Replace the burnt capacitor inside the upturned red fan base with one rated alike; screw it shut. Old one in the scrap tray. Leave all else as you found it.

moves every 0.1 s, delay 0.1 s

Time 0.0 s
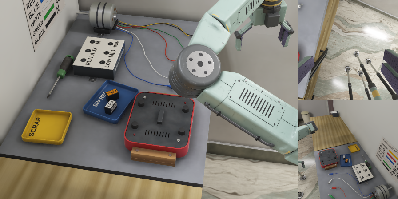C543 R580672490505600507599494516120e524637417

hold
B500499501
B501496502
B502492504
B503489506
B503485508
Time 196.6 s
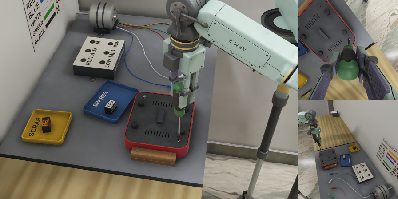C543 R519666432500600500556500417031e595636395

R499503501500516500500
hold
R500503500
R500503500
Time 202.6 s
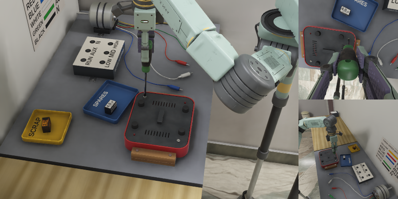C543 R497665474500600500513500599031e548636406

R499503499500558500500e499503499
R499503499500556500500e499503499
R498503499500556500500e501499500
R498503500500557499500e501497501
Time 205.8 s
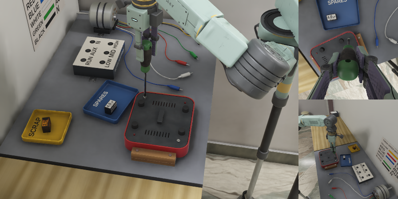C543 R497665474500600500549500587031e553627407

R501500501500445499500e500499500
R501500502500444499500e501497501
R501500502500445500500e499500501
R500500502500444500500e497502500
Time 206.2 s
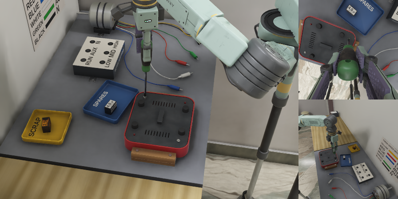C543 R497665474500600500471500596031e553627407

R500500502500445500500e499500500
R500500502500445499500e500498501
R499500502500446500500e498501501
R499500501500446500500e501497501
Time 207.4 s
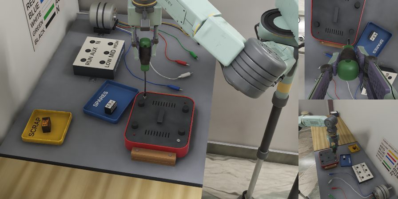C543 R497666475500600500400500508031e552627408

R501503499501558500500e488523495
R501503498501557500500e494515496
R500503498501558500500e498509497
R500503498501557500500e499506498
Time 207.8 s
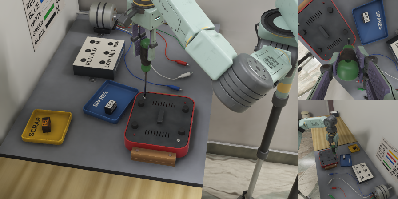C543 R497666475500600500430500571031e547635406

R499503499501557500500e499504499
R499503499500558500500e502500499
R499503499500558500500e503498499
R499503498501558500500e501501499
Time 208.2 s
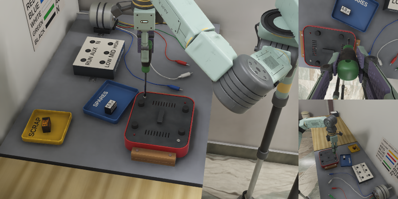C543 R497666474500600500514500599031e547636406

R498503499501557500500e499503499
R498503499500556500500e498503500
R498503500500558500500e498503500
R498503500500557500500e498502500
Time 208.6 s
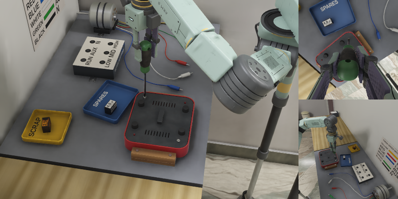C543 R496666474500600500582500558031e547636406

R498503500500557500500e500499500
R498503500500557500500e498503500
R499503501500556500500e497504500
R499503501500557501500e499500501
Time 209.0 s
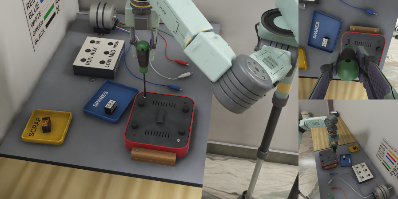C543 R496666474500600501598500481031e547636406

R499503501500558501500e502497500
R499503501500557500500e498503500
R499503502500557500500e498501501
R500503502500553501500e499501500
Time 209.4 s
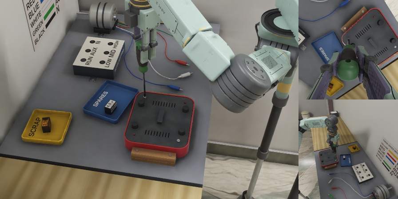C543 R495666475501600500553500415031e546636406

R500503501500534501500
Re501502499
R499503500501503500500
hold
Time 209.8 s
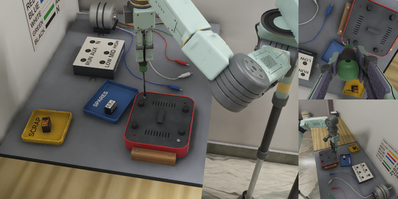C543 R496666475501600500516500401031e545636407

hold
R500501500500498501500
R499498500500492501500
R499498499501474500500
R500498498500456500500
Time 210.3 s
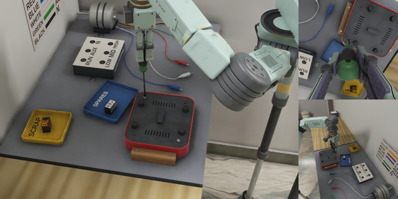C543 R495666475501600500521500402031e546635407

R500499498500448501500
R500500498500445501500e513484502
R501500498500445500500e504497499
R501500499500445499500e499502499
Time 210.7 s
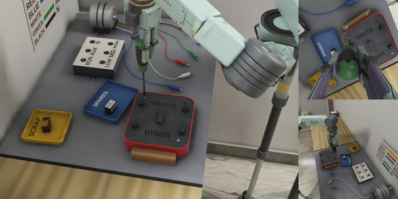C543 R495665474500600500579500439031e553627408

R501500499500444499500e500501499
R502500499500445500500e502499500
R502500499500445500500e501501499
R502500500500445500500e499503499
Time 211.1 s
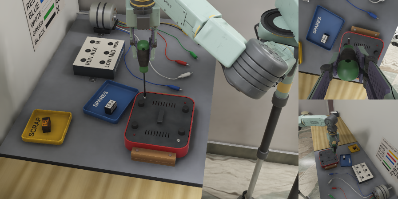C543 R496665474500600501600500505031e553627407

R502500500500445500500e500500500
R502500500500445500500e501499500
R502499501500444499500e499501500
R501500501500446499500e498502500
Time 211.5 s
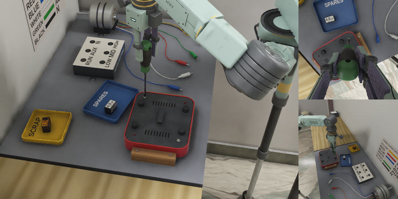C543 R497665474500600500557500582031e553628407

R501500502500445500500e500499501
R501500502500444500500e501498501
R501500502500445500500e498501501
R500500502500445499500e497502500
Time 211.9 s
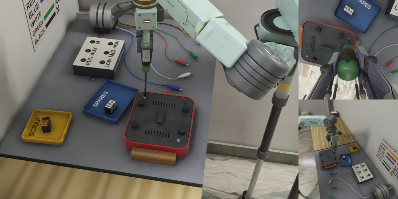C543 R497665474500600500481500598031e553627407

R500500502500445499500e499499501
R500500502500444500500e500498501
R499500501500444500500e498501500
R498500501501445499500e503494502
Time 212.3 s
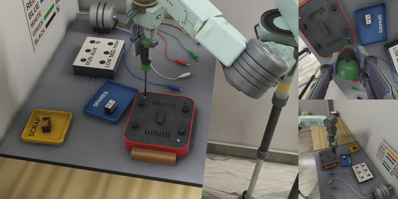C543 R497665475500600500416500555031e553627408

R498500501500445499500e503493503
R499500501500448500500e506490504
R499502501500467500500
R500504500500490500500
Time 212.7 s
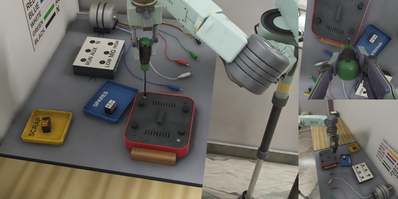C543 R497665475501600500401501488031e554625409

R501504500500520500500
R501503500501544500500e484527491
R501503499501554500500e484528492
R501503499501557500500
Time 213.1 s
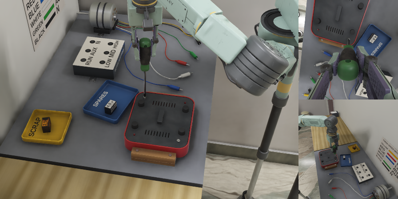C543 R497666475500600500400500498031e552628408

R501503498501556500500e487524495
R500503498501556500500e493515496
R500503498501556500500e500505498
R500503499500558500500e502500499
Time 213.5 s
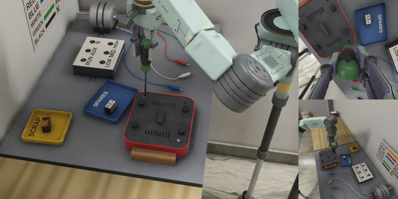C543 R497666475500600500429500571031e547636406

R500503498500558500500e501501499
R499503498501557500500e500504498
R499503498501556500500e500503499
R498503499500558500500e498503500
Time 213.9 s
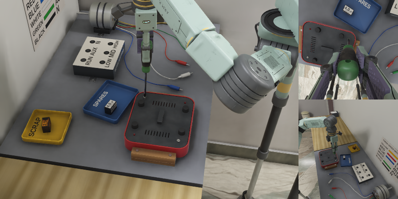C543 R497666474500600500493500600031e547636406

R498503499500557500500e498502500
R498503499500557500500e501499500
R498503500500558500500e502498500
R498503500500556500500e497504500
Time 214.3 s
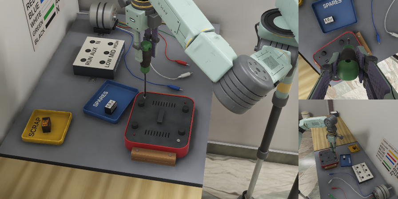C543 R496666474500600500576500565031e547636406

R498503500500556500500e497503500
R498503500500557500500e500500500
R499503501500558500500e497504500
R499503501500557500500e497504500
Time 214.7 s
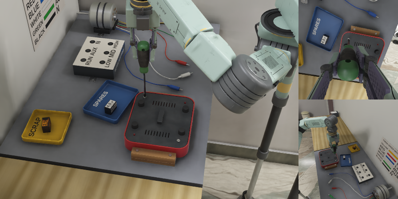C543 R496666474500600500600500490031e547636406

R499503502500557500500e499499501
R499503501500556500500e500499500
R499503502500558500500e500501499
R500503501501554500500e498503500
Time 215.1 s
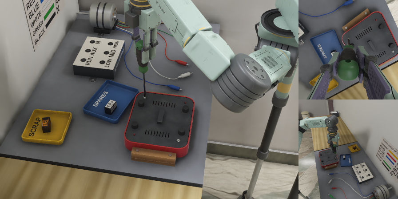C543 R495666475500600500562500422031e546636407

R500503501501534500500
hold
R500503500500504500500
hold
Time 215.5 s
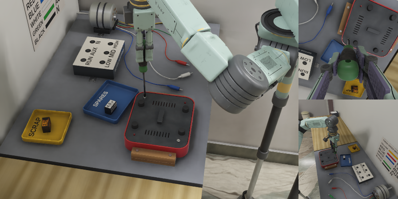C543 R495666475501600500516500401031e545637407

hold
R499501500500497500500
R499499500500491500500
R500498499500474500500e513483501
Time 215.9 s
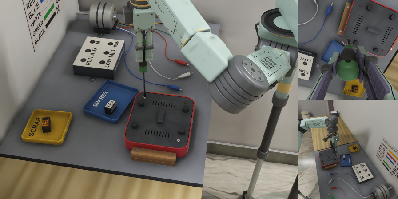C543 R495666475501600500517500401031e545637407

R500498498500456501500
R501498498500447501500
R500500499500446500500e510487502
R500500499500445500500e501500499
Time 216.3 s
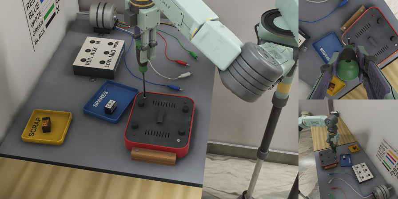C543 R495665474500600500566500425031e552628408

R501500498500445500500e499504498
R502500498500445500500e504497500
R502500499500444500500e504497500
R501500500500444500500e501500500
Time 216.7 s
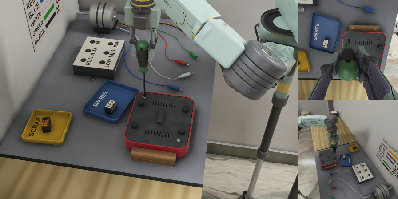C543 R496665474500600500600500494031e553627407

R501500500500444500500e501500500
R502500500500444499500e502499500
R502500500500444500500e500501499
R501500501500445500500e499502499
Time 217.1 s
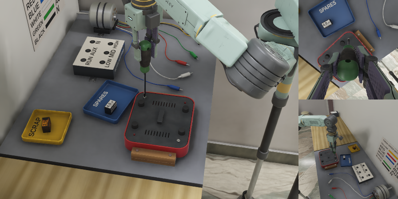C543 R496665474500600500573500568031e554627407

R501500501500444500500e500500500
R502500501500445500500e501498501
R501500501500444500500e499500500
R501500502500445500500e498501500
